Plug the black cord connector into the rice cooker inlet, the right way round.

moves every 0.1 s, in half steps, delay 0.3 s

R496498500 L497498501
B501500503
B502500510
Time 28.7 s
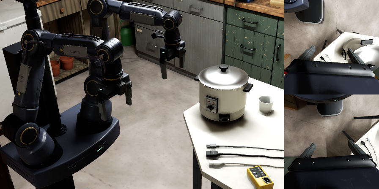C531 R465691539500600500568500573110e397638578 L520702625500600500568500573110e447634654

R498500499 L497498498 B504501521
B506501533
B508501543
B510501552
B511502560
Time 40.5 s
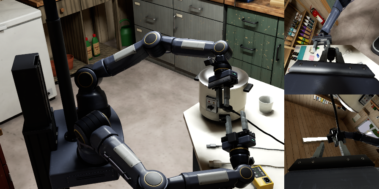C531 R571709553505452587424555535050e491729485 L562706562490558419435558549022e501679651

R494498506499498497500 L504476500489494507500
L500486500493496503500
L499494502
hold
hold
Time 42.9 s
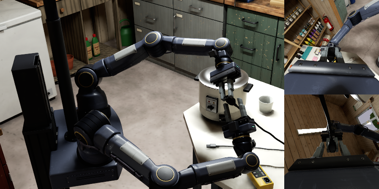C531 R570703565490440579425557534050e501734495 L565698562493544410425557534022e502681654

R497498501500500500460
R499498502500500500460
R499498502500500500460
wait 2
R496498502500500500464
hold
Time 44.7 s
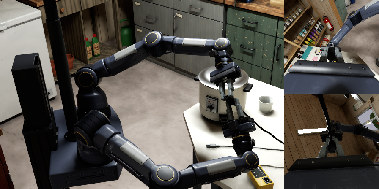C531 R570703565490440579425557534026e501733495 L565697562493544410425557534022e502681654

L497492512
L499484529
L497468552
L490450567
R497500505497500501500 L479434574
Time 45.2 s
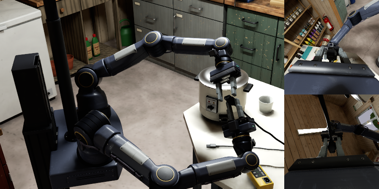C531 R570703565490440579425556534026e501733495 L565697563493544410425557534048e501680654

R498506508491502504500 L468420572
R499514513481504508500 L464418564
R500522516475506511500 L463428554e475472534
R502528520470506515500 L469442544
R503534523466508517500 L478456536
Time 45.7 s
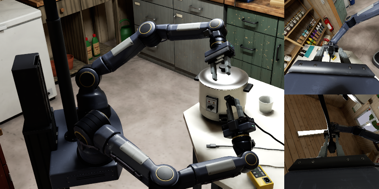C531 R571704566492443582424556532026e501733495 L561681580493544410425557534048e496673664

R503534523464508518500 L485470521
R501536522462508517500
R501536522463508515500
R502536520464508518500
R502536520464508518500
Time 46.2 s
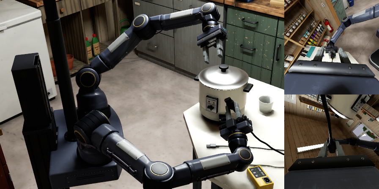C531 R572712571504468595418553522026e497724488 L555670588493544410425557534048e490667671

R500534519465508516500 L496498502
R500536519462510517500
R500536519462510517500
R500536519462508517500
R500536516465508516500
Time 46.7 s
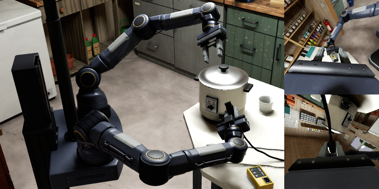C531 R573722576513500599412545512026e495709486 L555670588493544410425557534048e490667671

R500534516464508518500
R500536516464508518500
R500534516464508518500
R498536515464508518500
R496534514462508517500
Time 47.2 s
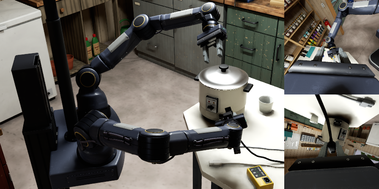C531 R573732580518534592406534506026e495691491 L555670588493544410425557534048e490667671

R496534514462508517500
R497532512465508516500
R498532511464508518500
R497532510464508518500
R496532511462508517500
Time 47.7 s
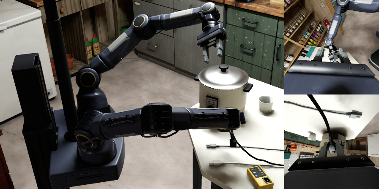C531 R573740583516562577402521504026e499675504 L555670589493544410425557534048e490667671

R496534511463510515500
R497532512465510516500
R497538521467508515500
R498546534474506512500
R500548539483504509500
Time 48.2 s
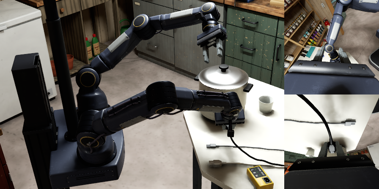C531 R573749586510585552401508506026e503667522 L555670589493544410425557534048e490667671

R500538535
R500524523497500501500
hold
hold
hold
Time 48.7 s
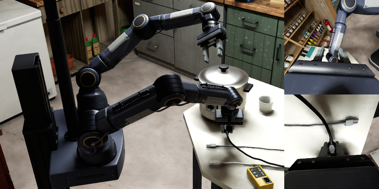C531 R573760594503594535401499510026e510671538 L555670589493544410425557534048e490667671

R497498501
R498498503
R498498511
R500500519
R500502531500498500500
R500504539
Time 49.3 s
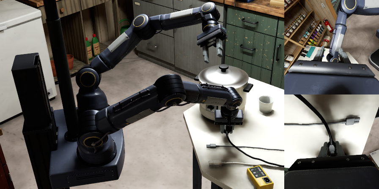C531 R573762595503594534400500510026e511671539 L555670589493544410425557534048e490666671

R500504539500498500500
R500502531
R499500521
R500498516
R500498512
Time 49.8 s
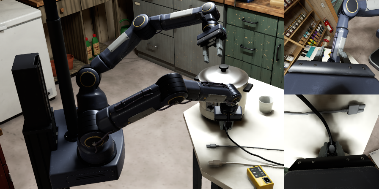C531 R574763604502594534400500508026e513674544 L555670589493544410425557534048e490667671

R498498511
R498498511
R498498511
R498498511
R500498512
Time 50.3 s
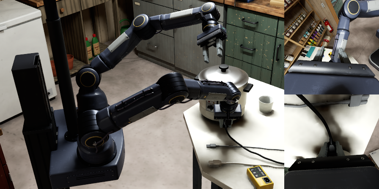C531 R574763607502594534400500509026e513675547 L555670589493544410425557534048e490666671

hold
hold
hold
R499498513
R499498518
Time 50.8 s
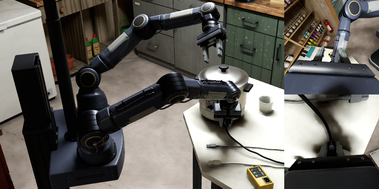C531 R574763609502594534400499508026e514675548 L555670588493544410425557534048e490666671

R500498523501500498500
R499498525
R499498529
R499498532
R501498538
R500498542
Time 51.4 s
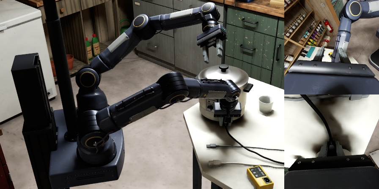C531 R574763610502594533400499508026e514676550 L555670588493544411425557534048e490667671

hold
hold
R499496525
R498496520
R497496512
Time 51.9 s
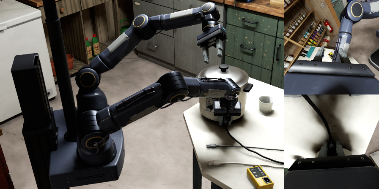C531 R575763612502595531400499508026e514676553 L555670588493544411425557534048e491667671

R496496507
R496496500
R496496495
R496496495
R496496495
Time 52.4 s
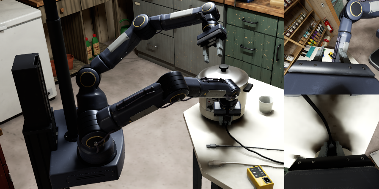C531 R575763612502595532400500508026e514676552 L556670589493544410425557534048e490667671

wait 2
R497496498500500500524
R496496500
hold
R496496500
hold
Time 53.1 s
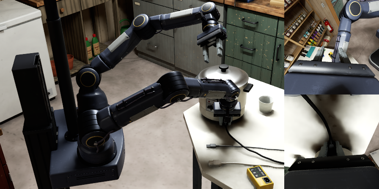C531 R575763612503594534400500508026e514676550 L555670589493544410425557534048e490666671

R498496499
R498480492
R498460485
R497434477
R496420472
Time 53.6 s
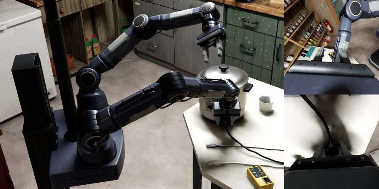C531 R574763612503594534400500508050e514675550 L555670589493544410425557534048e490666671

R495414469
R496422472
R496440479
R498456485
R498476492
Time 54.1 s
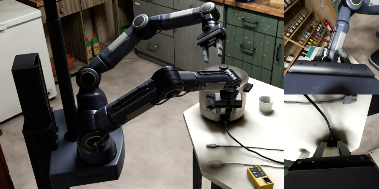C531 R574749607503594534400500508050e509667545 L555670589493544410425557534048e490666671

hold
R497498501
hold
hold
hold
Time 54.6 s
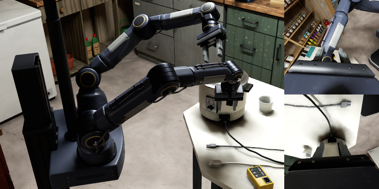C531 R574737602503594534400500508050e506663543 L555670589493544410425557534048e490667671

hold
hold
hold
hold
hold
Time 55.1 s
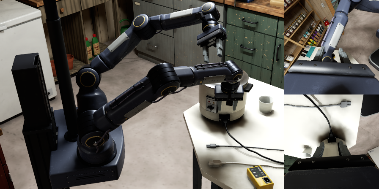C531 R574737602503594534400500508050e506663543 L555670589493544410425557534048e490667671

hold
hold
hold
hold
hold
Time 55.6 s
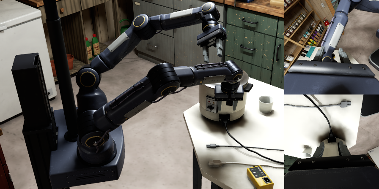C531 R574737602503594534400500508050e506663543 L555670589493544410425557534048e490667671

done
